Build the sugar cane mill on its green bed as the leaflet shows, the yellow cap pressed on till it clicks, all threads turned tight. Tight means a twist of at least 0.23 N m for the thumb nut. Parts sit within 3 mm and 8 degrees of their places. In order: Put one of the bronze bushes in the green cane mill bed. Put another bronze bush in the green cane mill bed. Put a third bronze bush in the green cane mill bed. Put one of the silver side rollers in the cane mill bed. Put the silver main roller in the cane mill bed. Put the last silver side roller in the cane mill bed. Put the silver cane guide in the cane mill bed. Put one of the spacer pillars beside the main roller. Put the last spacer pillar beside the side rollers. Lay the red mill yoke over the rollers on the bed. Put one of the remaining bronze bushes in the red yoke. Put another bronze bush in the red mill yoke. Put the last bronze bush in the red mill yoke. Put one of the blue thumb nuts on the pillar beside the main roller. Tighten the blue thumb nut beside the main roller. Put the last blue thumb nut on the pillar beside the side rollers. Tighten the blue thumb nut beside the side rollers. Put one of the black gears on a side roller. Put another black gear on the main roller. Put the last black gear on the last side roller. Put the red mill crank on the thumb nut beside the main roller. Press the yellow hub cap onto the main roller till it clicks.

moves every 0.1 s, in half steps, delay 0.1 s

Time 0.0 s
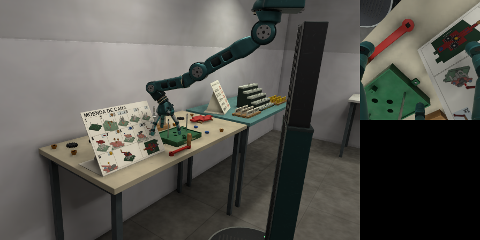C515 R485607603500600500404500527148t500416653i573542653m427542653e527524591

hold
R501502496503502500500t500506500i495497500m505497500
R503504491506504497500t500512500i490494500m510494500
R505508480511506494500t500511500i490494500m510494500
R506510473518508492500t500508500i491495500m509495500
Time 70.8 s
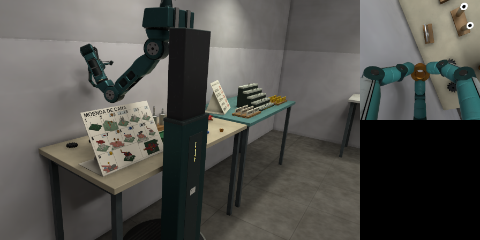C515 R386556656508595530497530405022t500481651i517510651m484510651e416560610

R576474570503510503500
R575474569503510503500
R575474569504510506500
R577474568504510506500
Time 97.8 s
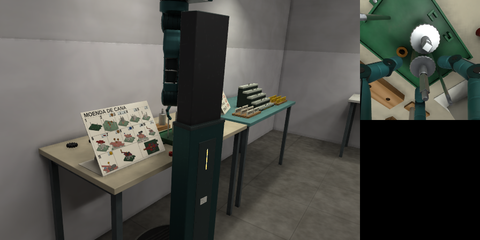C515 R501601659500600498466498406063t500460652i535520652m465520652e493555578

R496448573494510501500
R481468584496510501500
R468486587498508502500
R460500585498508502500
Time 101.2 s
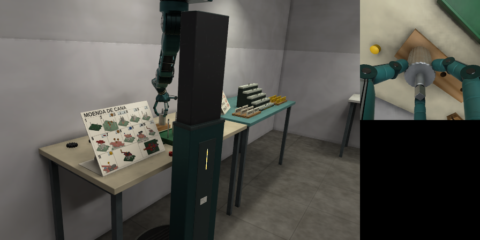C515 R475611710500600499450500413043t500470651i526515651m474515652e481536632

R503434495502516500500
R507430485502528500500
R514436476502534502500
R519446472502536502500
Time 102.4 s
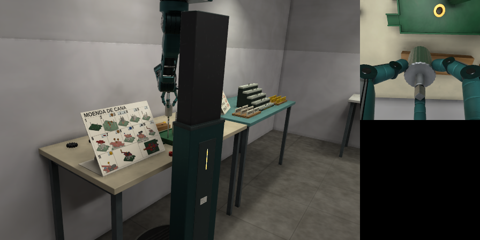C515 R487590692499600504407501464043t500470651i526515651m474515652e485545620

R528490457500536500500
R526490457502536500500
R526490457502536500500
R526490457502536500500
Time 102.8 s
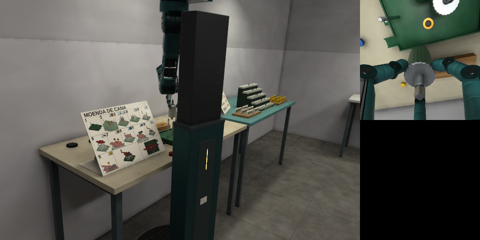C515 R493590683500600506401500490043t500470651i526515651m474515652e487547615

R525494461502532500500i466479478m534479477
R522496466500528500500i466479478m534479477
R516500477500520500500i466479478m534479477
R507504485500512500500i466479478m534479477
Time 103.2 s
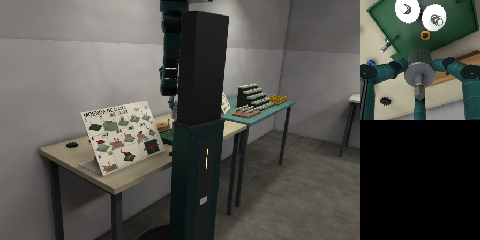C515 R499590675501600507401500513043t500470651i526515651m474515652e489549610

Ri466479478m534479477
R501496496i466479478m534479477
R500492498i466479478m534479477
Ri466479478m534478477
Ri466479478m534478477
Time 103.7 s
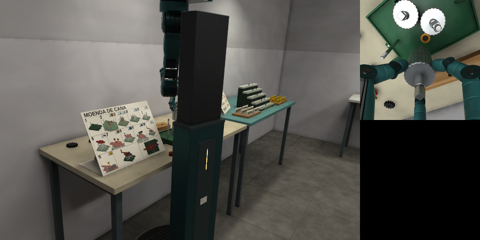C515 R499591674501600507401500516043t500470651i526515651m474515652e489550609

Ri466479478m534478477
Ri466479478m534478477
R499492496i466479478m534478477
Ri466479478m534478477
Ri466479478m534478477
Ri466479478m534478477
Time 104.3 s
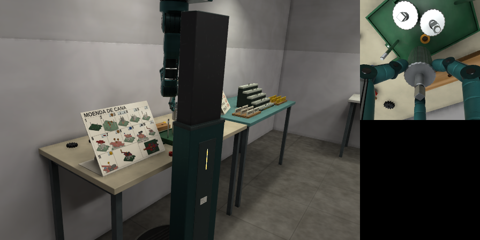C515 R499591674501600506401500516043t500470651i526515651m474515652e489550609

Ri466479478m534478477
R501496496i466479478m534478477
R498506491498504500500i466479478m534478477
R497520485494506501500i466479478m534478477
R496532481494506501500i466479478m534478477
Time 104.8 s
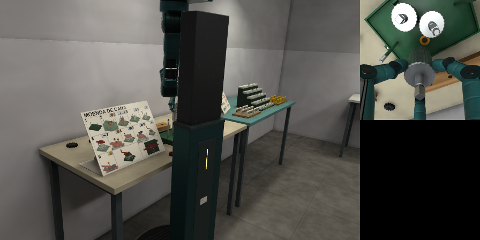C515 R499593673501600505402500517043t500470651i526515651m474515652e489550609

R496542481494506501500i466479478m534478477
R497550485496506501500i467479478m534478477
R498546489498504502500i467478478m534478477
R499536494i467478478m534478477
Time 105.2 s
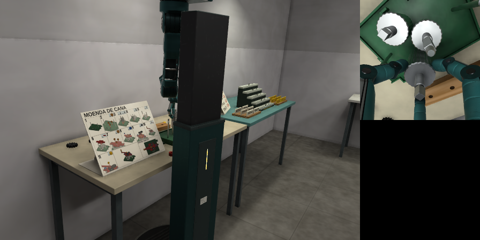C515 R498604670501600501402500521043t500470651i526515651m474515652e489550607

R500522498i467478478m534478477
R500510498i467478478m534478477
R500502498i467478478m534478477
Ri467478478m534478477
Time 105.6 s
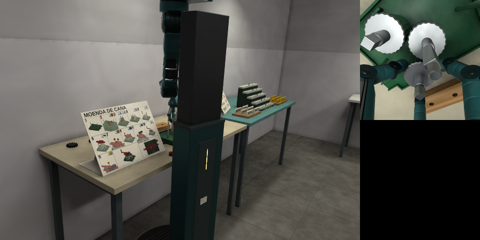C515 R498610669500600501402500522043t500470651i526515651m474515652e489550607

Ri467478478m534478477
Ri467478478m534478477
Ri467478478m534478477
R500500500t500515494i482488491m519487491
R500498500t500499500i499500500m501500500
Ri501500500m499500500
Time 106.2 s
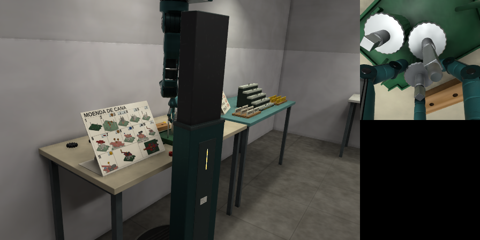C515 R498610669500600501402500522043t500470651i526515651m474515652e489550607

Rt500499500i501501500m499501500
Rt500499500i501501500m499501500
Rt500498500i501501500m498501500
R498490498
R498476498
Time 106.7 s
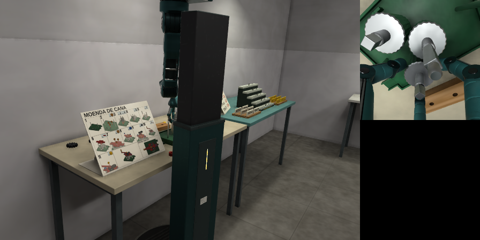C515 R498610669500600501402500522049t500467652i529517652m471516652e489550607

R496454499498492500500t500499500i501501500m499501500
R492430500498478500500t500499500i502501500
R473418500500462500500t500498500m498501500
R445420498500446500500
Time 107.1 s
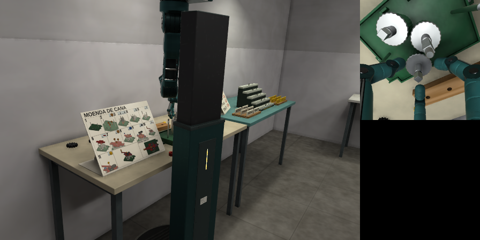C515 R498601669501600500401500515052t500465652i530517652m470517652e489551607

R422440499498434500500
R410468500498428500500
R403494500500428500500
R399510501500430500500
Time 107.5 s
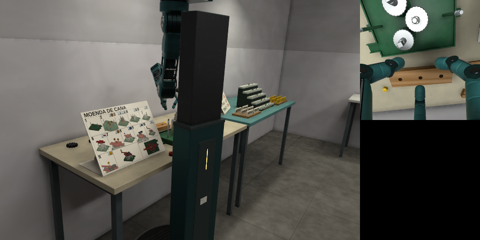C515 R483588669501600500405501470055t500464652i531518652m468518652e485551604

R397518501500430500500
R397522501500430502500
R396524499500428502500
R391524500500428502500
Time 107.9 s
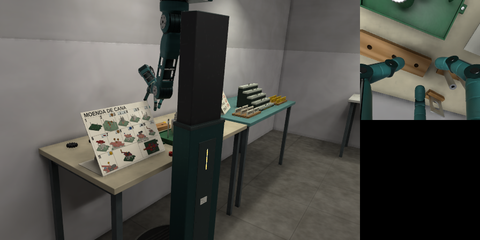C515 R462591669501600500432501427055t500464652i531518652m468518652e481551601

R389524499500430502500
R387524501500430502500
R385526502500430502500
R383526502500430502500
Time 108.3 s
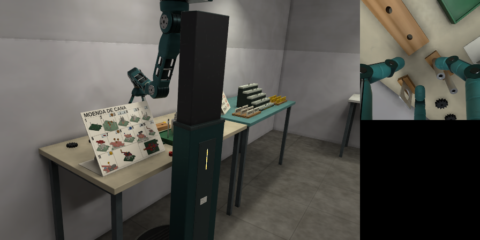C515 R438596669502600500478500402055t500464652i531518652m468518652e475550602

R381528501500430502500
R379532501499428504500
R389538501499434504500
R405544501501446504500
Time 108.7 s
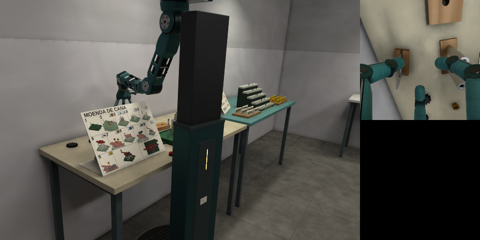C515 R416601669502600500524499403055t500464652i531518652m468518652e465546607

R430544500502458502500
R457542500500470502500
R479536501499480504500
R494528501
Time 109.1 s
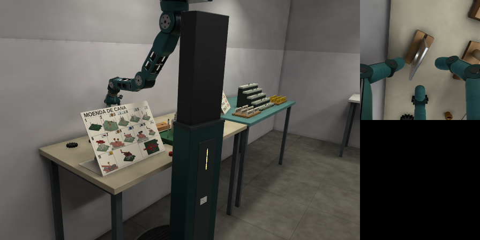C515 R398611669502600500559499420055t500464652i531518652m468518652e456540612

R498516502500498502500
R500506502
hold
hold
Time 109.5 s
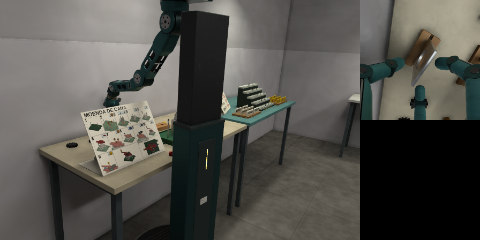C515 R396615669501600500563500422055t500464652i531518652m468518652e455538614

hold
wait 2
R500500502
hold
hold
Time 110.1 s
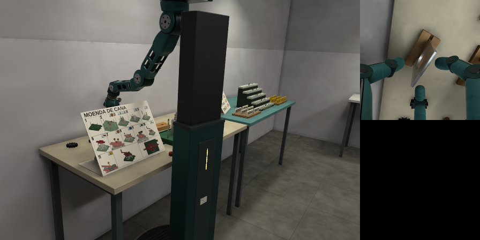C515 R396615669501600500563500422055t500464652i531518652m468518652e455538614

hold
R503500497t500504500i497498500m504498500
R503498495500498500500
Ri497498500m504498500
Rt500503500i497498500m504498500
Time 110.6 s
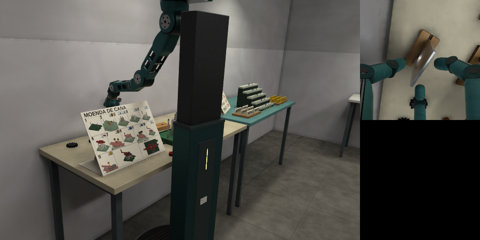C515 R397615669501600500563500422050t500467652i529517652m471517652e455539613

Rt500503500i497498500m504498500
Rt500503500i497498500m504498500
Rt500503501i497498501m504498500
Rt500503501i497498501m504498500
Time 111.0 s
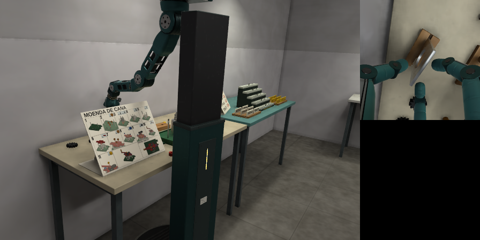C515 R397615668501600500563500423042t500470652i525515652m475514652e455539613

Rt500504500i496498500m504498500
Rt500505500i495497500m504498500
Rt500505500i495497500m504498500
Rt500505500i495497500m504498500
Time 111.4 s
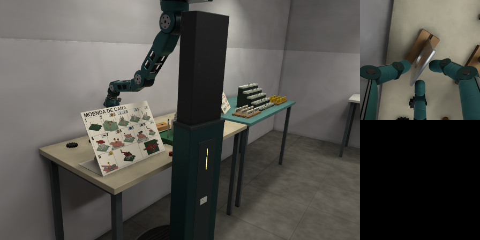C515 R397615668501600500563500423033t500474652i522513653m479512652e455539613

Rt500505500i495497500m504498500
Rt500505500i495497500m504498500
Rt500505500i495497500m504498500
Rt500505500i495497500m504498500
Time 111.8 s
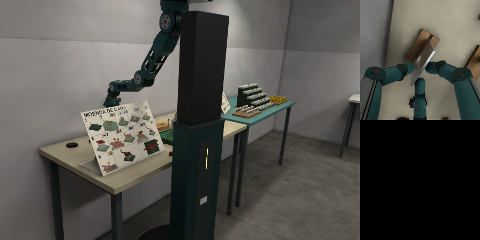C515 R397615668501600500563500423019t500481653i515509653m484509652e455539613

Rt500505500i495497500m504497500
Rt500505500i495497500m504497500
Rt500503500m505497500
Rt500500499i499500499m505497500
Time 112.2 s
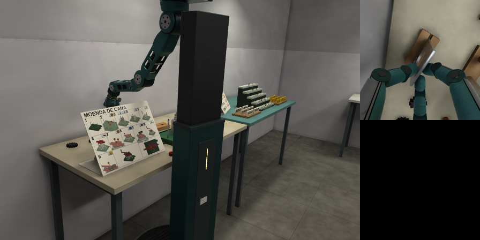C515 R397615668501600500563500423009t500487653i510506653m489507653e455539613

Rm505497499
Rt500502499i497499499m502499499
Rt500515493i483490490m514492490
R500498500t500525486i471483478m527485478
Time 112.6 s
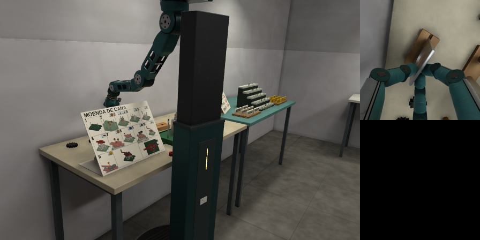C515 R397615668501600500563500423006t500486653i509505653m492505653e455539613

R500492500t500532478i466480467m534480467
R500482498t500532478i467481468
R499464496502500502500t500531479i467481467
R501450488
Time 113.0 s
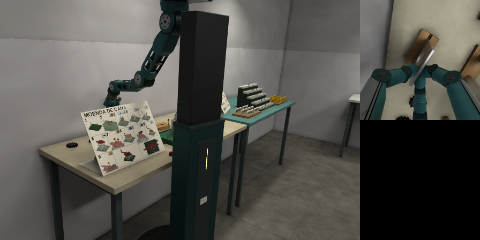C515 R397614668501600500563500423000t500488652i505503651m495503651e456539612

R503436468502500502500
R504428448501498504500
R504424431501492504500
R505424423501488504500
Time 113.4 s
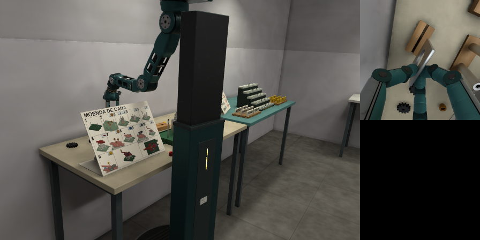C515 R397601662498600501564503423000t500488652i505503651m495503651e461544606

R506424421501488504500
R504426419501488504500
R504428419501488504500
R504428419501488504500
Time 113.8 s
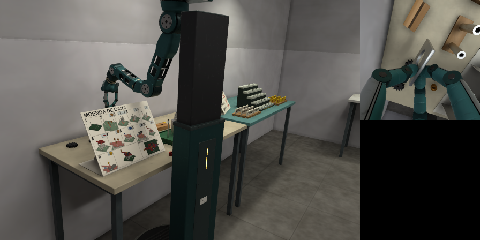C515 R398585646493600503570507429000t500488652i505503651m495503651e467549597

R505426417501486504500
R505426417499486504500
R504428419499486506500
R504428419499484506500
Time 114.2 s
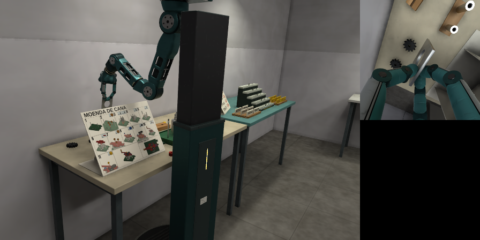C515 R399570628489599503576510436000t500488652i505503651m495503651e469551591

R504428419499482504500
R504426419499482504500
R505426417499482506500
R504428419499482506500
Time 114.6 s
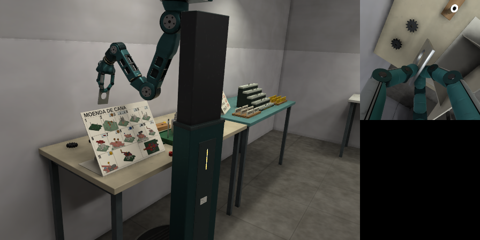C515 R401554611485599502583514445000t500488652i505503651m495503651e465550588

R503436425499482504500
R501448434499482504500
R500470455500488502500
R501490476500494500500
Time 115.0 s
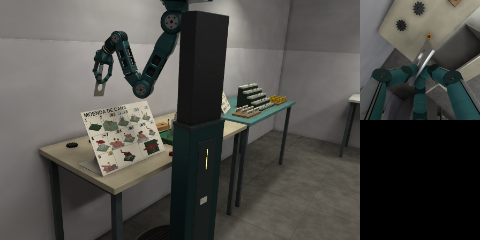C515 R402542597481598500588517455000t500488652i505503651m495503651e457547584

R500500490
R501500496498498500500
hold
hold
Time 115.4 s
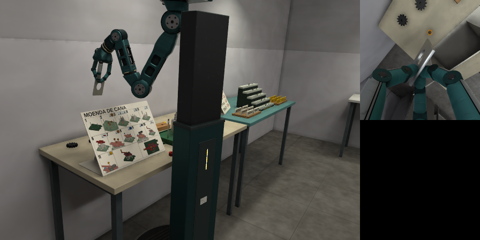C515 R402540592480598499590517459000t500488652i505503651m495503651e456547583

B499500500
B493500500
B480500500
B466500498
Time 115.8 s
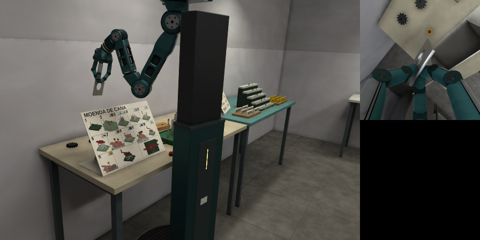C515 R402540591481598498590517459000t500488652i505503651m495503651e457547582

B454500495
B445501495
B439501496
B438501498
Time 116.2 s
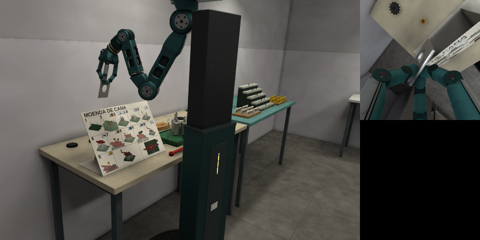C515 R415540578481598498590517460000t500488652i505503651m495503651e469547569

B440501499
B445501499
B454501500
B466501501
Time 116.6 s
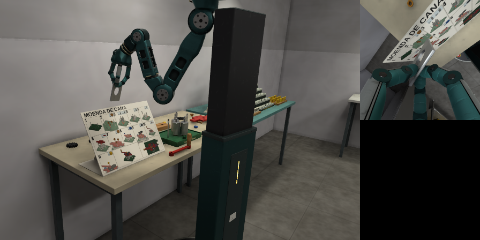C515 R433540560480598499590517459000t500488652i505503651m495503651e487547551

R497500505500500500500 B480501501
B491501500
B491501492
B482501479
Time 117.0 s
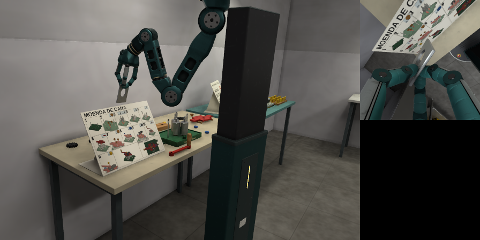C515 R441540552480598499589518459000t500488652i505503651m495503651e495547544

B469502464
B458502452
R516492488 B448503443
B441504434
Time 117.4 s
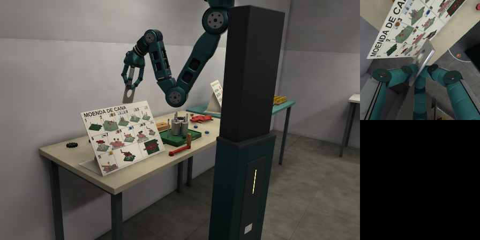C515 R450541555481598500585517450000t500488652i505503651m495503651e504547540

B437505427
B435505425
B435505427
B436504429
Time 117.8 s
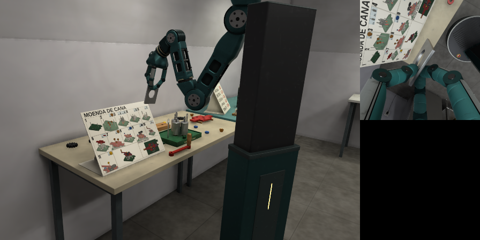C515 R475540553481598505573517433000t500488652i505503651m495503651e524547528

B440504433
B447503439
B455503448
B466502461
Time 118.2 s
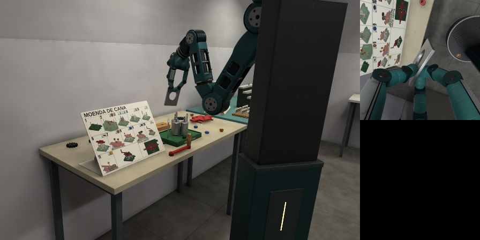C515 R498540546482598509558518420000t500488652i505503651m495503651e541547512

B477501474
B489501489
R496502506 B500501495
B510501495
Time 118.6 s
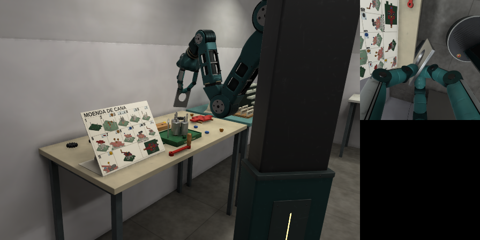C515 R507540541483598510551518416000t500488652i505503651m495503651e546547504

R500500504 B518501490
B526500485
B534500480
B542500479
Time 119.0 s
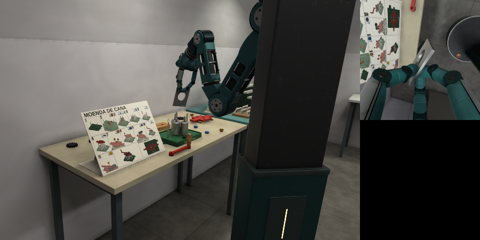C515 R506540548483598510550518415000t500488652i505503651m495503651e546547511

R500500506 B549499478
B555499475
B560498474
B564498473
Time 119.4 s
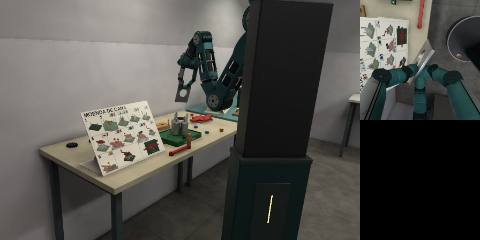C515 R508540572484598511545518413000t500488652i505503651m495503651e545547532

B568498472
B571497472
B573497471
B573497473
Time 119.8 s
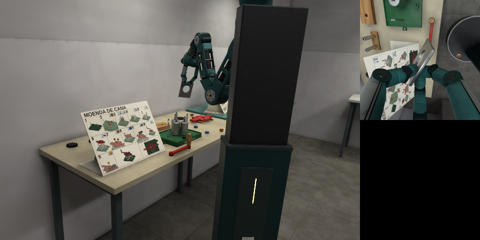C515 R512540606485598512539517409000t500488652i505503651m495503651e547547563

B572497475
B571498476
B568498478
B564498478
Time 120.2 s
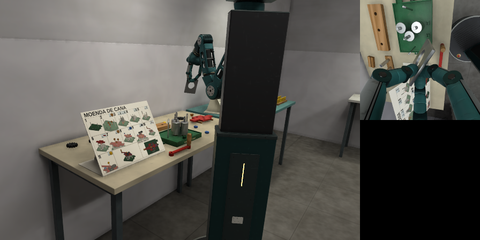C515 R520540641486598513531517407000t500488652i505503651m495503651e551547595

B559498479
B554498482
B549498484
B542499488
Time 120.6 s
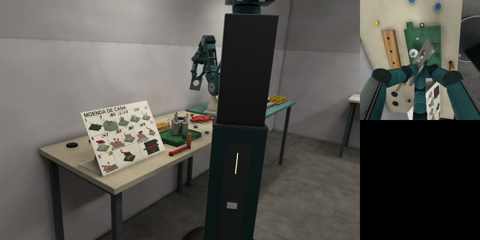C515 R529540671486598514525517405000t500488652i505503651m495503651e557547622

B534499491
B525499492
B517499494
B509499498
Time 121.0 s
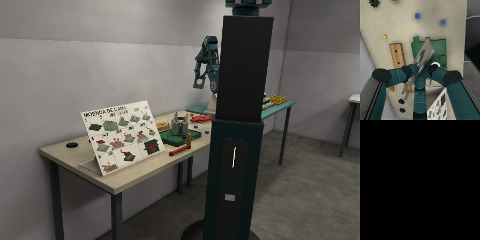C515 R535540688487598514521517404000t500488652i505503651m495503651e560547638

hold
hold
R499498496
hold
